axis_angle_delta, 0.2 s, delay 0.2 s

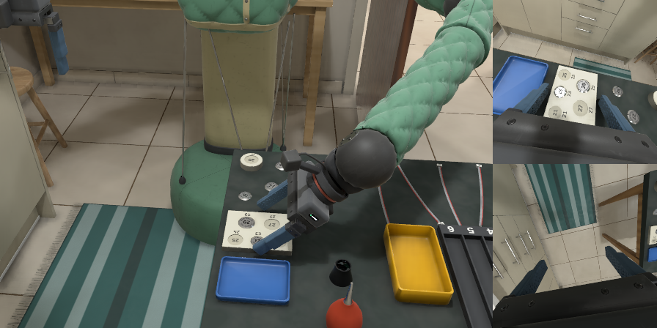R 854 -235 257, 0 0 -100, 0 100 0, 110. L 948 159 26, 0 -71 -70, -100 -1 0, 95. Camera 1536 179 600, -79 -7 -61, -9 100 0

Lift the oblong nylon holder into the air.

right position: -0.1 0.0 0.0; rotation: 0.72 -0.70 -0.03 0.1
left position: 0.0 0.0 -0.8; rotation: 0.42 -0.76 0.50 0.2
